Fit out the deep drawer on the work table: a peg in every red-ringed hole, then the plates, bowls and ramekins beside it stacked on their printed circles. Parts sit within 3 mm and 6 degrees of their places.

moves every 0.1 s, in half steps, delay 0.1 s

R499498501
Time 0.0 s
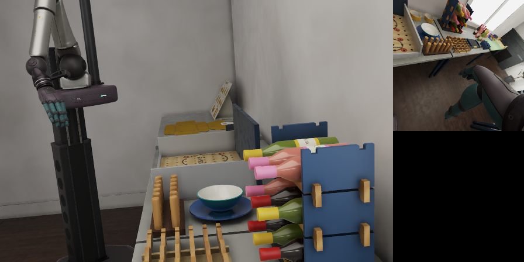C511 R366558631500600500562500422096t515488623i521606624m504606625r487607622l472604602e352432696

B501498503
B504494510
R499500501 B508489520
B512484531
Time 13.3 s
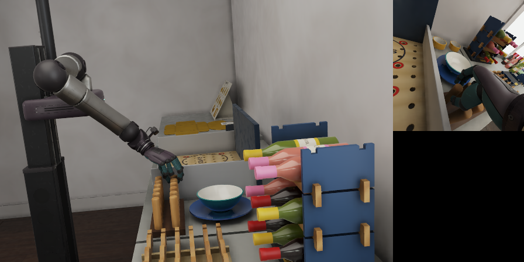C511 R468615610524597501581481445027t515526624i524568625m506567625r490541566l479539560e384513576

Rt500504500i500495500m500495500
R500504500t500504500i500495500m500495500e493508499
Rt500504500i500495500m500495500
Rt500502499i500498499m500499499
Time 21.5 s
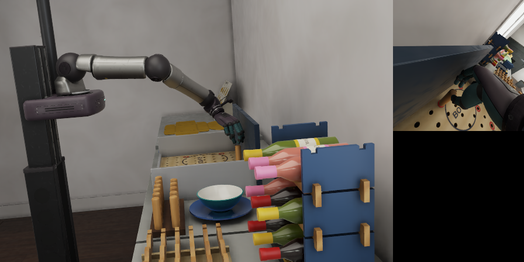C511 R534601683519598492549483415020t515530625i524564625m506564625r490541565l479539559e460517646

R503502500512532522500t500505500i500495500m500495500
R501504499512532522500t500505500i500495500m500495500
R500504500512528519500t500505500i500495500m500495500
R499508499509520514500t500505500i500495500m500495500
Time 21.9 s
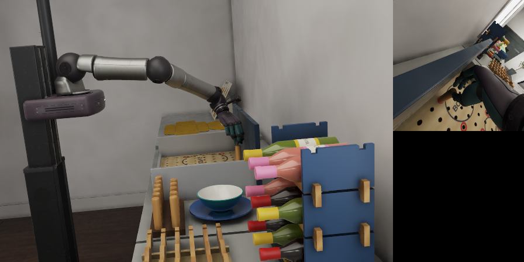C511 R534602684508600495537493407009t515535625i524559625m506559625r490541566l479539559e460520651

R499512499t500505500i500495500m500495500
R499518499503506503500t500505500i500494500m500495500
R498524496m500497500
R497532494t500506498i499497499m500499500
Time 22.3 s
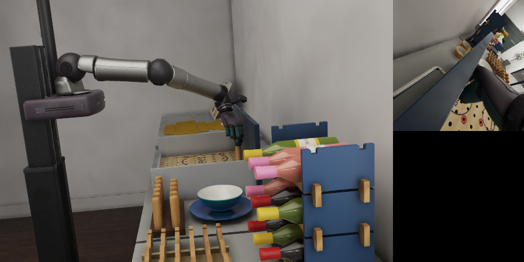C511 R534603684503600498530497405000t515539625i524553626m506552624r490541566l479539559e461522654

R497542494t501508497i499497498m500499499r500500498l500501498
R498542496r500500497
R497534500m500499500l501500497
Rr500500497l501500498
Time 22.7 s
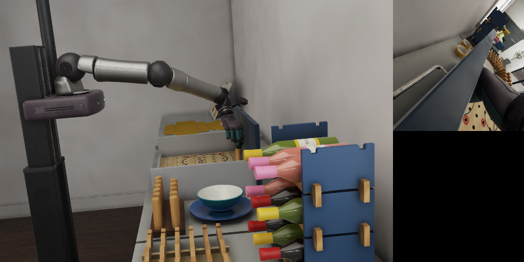C511 R534606683504600499530498405000t514541624i525554626m506551623r490541563l478540557e460523655

hold
hold
R494498497r500501499l500501499e498504490
R493468496t501500499i499501499m500505501r500500501l500500501
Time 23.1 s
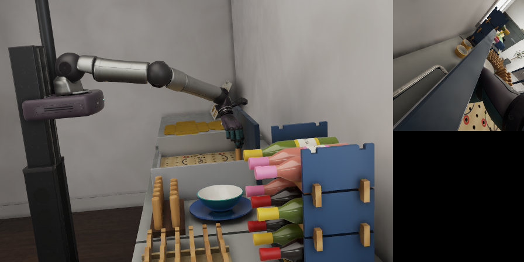C511 R534606683503600499530498405000t514541624i525554626m506551623r490541561l479540556e460523655

R478458482500494500500t501489500i500510500m500514502r500500502l500500502
R462454464497486497500t500481500i500516500m500518501r500498503l501498503
R436468443497478494500t500482501i500516501m500515501r500499503l501499503
R418482426497474494500r500500502l500500502
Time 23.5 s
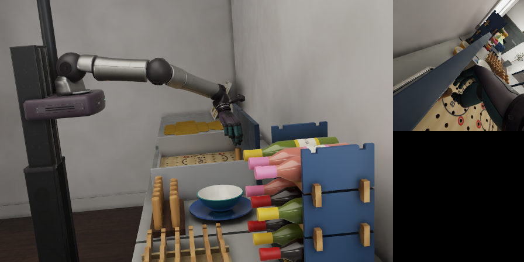C511 R529600679504600498535497407027t515526624i524568625m506568625r490540564l479538558e459518643

R408492417497470494500
R401494413497468494500r500500501e445462363
R398496410497466494500r500500501e435464368
R395498407497466494500e427464374
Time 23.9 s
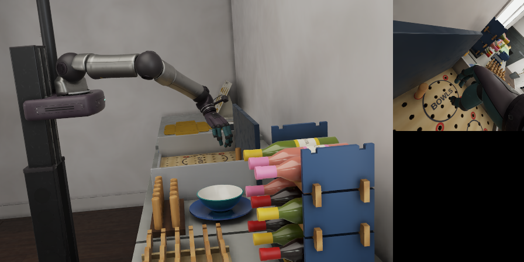C511 R515599665508600497551493414034t515522624i524572626m506571625r490540566l478539559e451512621

R395498407497466494500e420458384
R394498406497466494500e412456390
R392500407497464494500e402454394
R392498404498464493500e391454400
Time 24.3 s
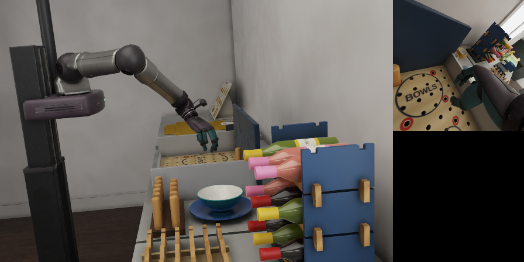C511 R497599648513599497568489428035t515522624i524572626m506571625r490540566l478539559e438505603

R391500406500464494500e380454406
R389500405500464494500e365450410
R389500405500464494500e356450420
R389500405500464492500e342456429
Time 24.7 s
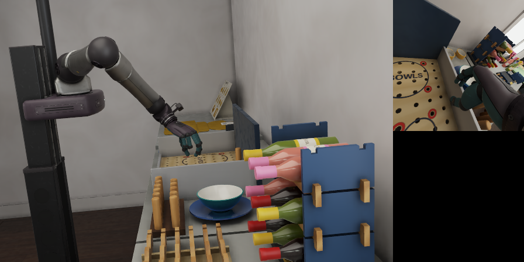C511 R480599632517598500581486443035t515522624i524572626m506571625r490540566l478539559e417497587

R391500406501464493500e333456442
R392502404501466493500e320460452
R395508407501466493500e314476465
R400518414501468493500e315498478
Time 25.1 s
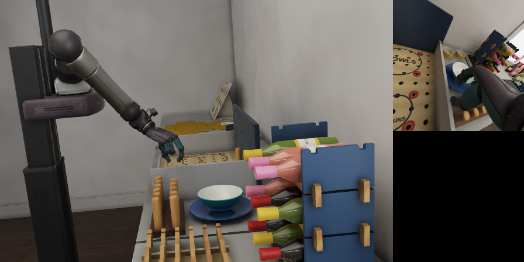C511 R466599618521598504589483457035t515522624i524572626m506571625r490540566l478539559e390491579

R419532435501474496500e351522486
R443542455500482497500e396534491
R470534477e445532495
R487520491
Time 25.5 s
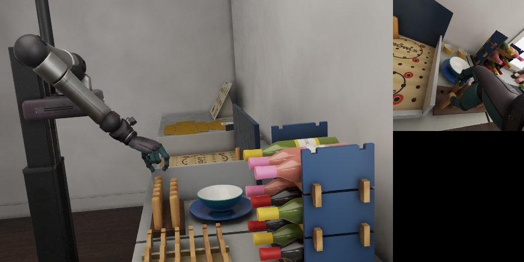C511 R455605609522597507593481468035t515522624i524572626m506571625r490540566l478539559e370495576

hold
hold
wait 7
R502500504
hold
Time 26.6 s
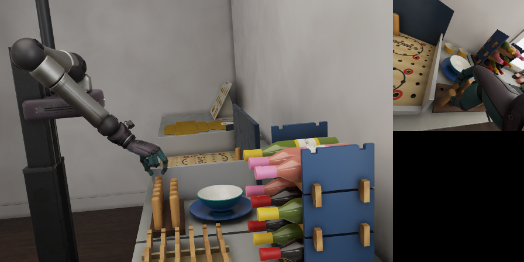C511 R454606609522597507593481468035t515522624i524572626m506571625r490540566l478539559e369496576

hold
hold
hold
R500518503
R502536504503500500500
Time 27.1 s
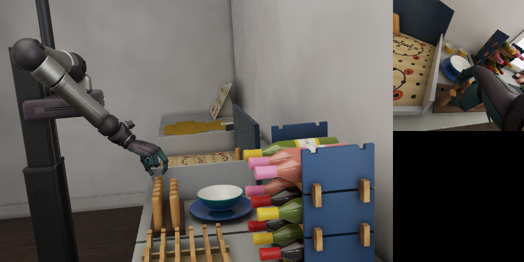C511 R455606609522597507593481468035t515522624i524572626m506571625r490540566l478539559e369496576

R502548504
R500548503
R497534503
R499520501
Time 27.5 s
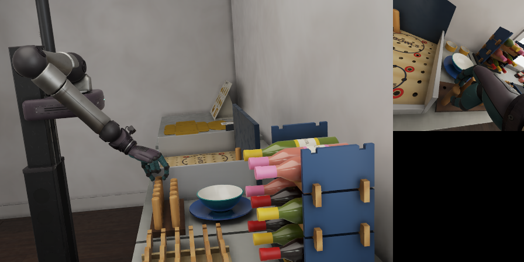C511 R455613609522597508593481468035t515522624i524572626m506571625r490540566l478539559e370504575

hold
hold
hold
hold
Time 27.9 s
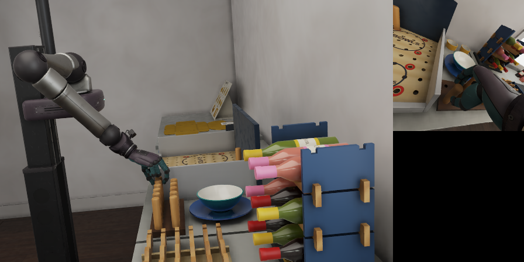C511 R455615609522597508593481468035t515522624i524572626m506571625r490540566l478539559e370505575

Rt500505500i500493500m500495500
R499500501
R499502501t500505500i500493500m500495500
Rt500504500i500493500m500495500
R500504500t500504500i500493500m500495500
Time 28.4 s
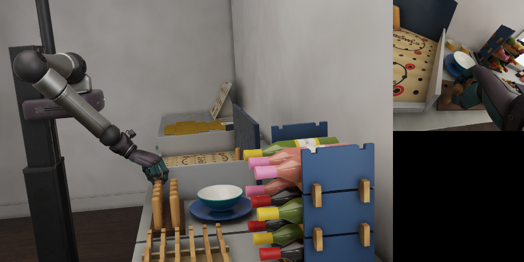C511 R455615609522597508593481468022t515527624i524564626m506565626r490540566l478539559e370505575

Rt500502500i500497499m500495500
Rt500503499i499496498m500499499
R499498501t500509498i499495498m500497498r500500499l501500499
R500494503t501514496i498492498m500495497r500500497l501500497
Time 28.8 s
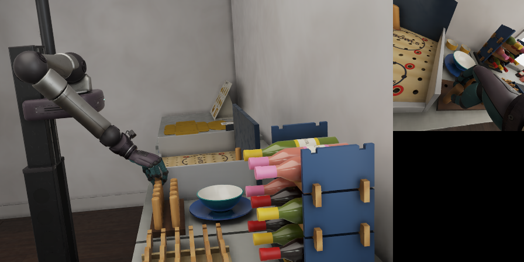C511 R455616609522597508593481468019t515528624i524561625m506563625r490540566l479539559e370506575

R500486503t501516496m500494498
R500474503i498492498r500500497
R499460501t502515496m500493498r500500497l501500498e499462504
R500434503i499491497l501500498e493436507
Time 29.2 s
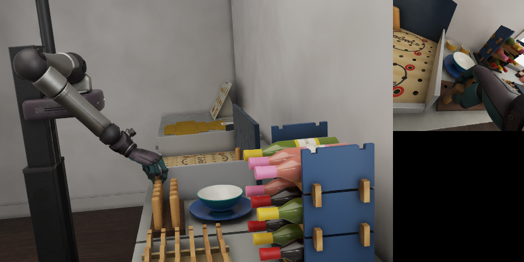C511 R455612609522597508593481468018t515529624i524561626m506563625r490540562l479539556e370502575

R503410506r500500497l500500498
R517388511500504500500r500500497l500500498
R533378520500508500500
R559384533500514500500r500501498l500501498e581376540
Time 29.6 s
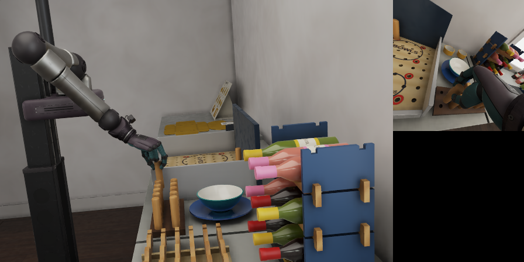C511 R458594611523597508592481466017t515529624i525560626m506562625r490540559l479539553e372485579

R579396544500520500500e606390547
R599416555499524501500e633414554
R611434560499528501500t503515496r500501499l500501499
R620452565499530501500
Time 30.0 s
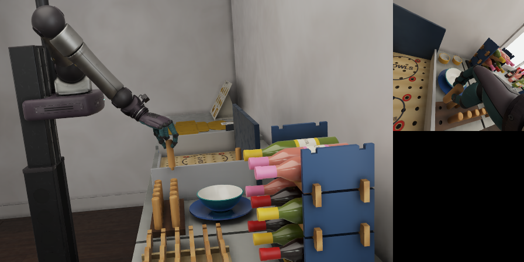C511 R472581618523597505588482455017t515529624i525560626m506562625r490541558l479541552e392470587

R624466567500532500500e652484566
R627480569500532500500r499501499l500501499e648506565
R627488569500534500500e641522566
R628496571500534500500e635534572
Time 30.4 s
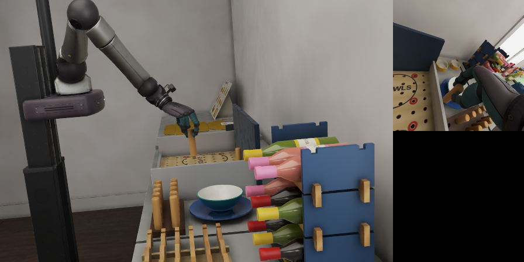C511 R493577628523597500578482441017t515529624i525560626m506562625r490542556l478542551e416469597

R627502569500534500500e627546575
R625510571500532500500e621556578
R624518570500532500500e614566583
R622532568500532500500e609580586
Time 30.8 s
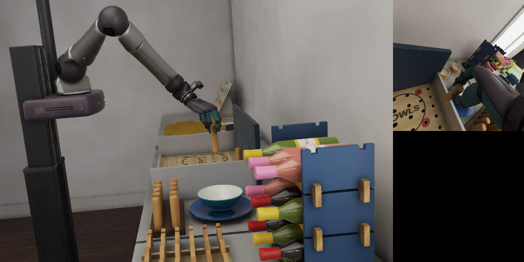C511 R514579639523597496566482427017t515529624i525560626m506562625r490542556l478542551e436477610

R617546563499530501500
R602570555499526501500
R582590544499522499500
R553606528
